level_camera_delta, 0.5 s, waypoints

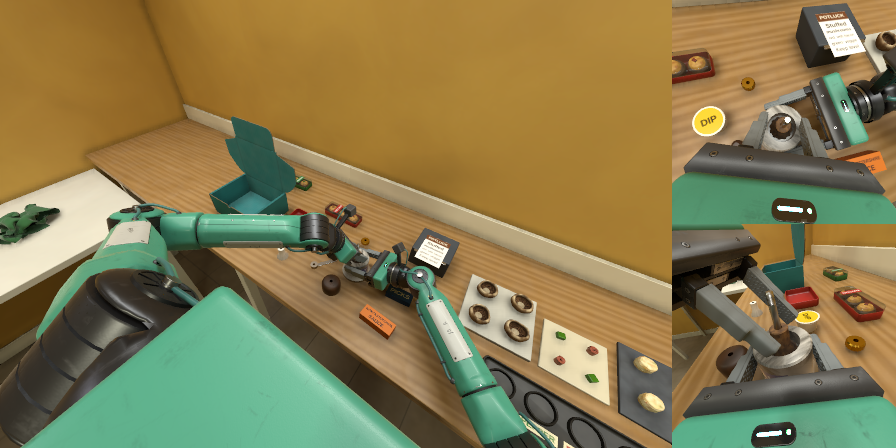R 62 630 480, -79 25 56, 57 0 82, 73. L 65 589 477, 56 76 32, 50 0 -87, 46. Base. Head 37 44. Camera 688, 0 70 71, 100 0 0

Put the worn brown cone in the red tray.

R500498500500500500492 L500486500500500500464 B500500500
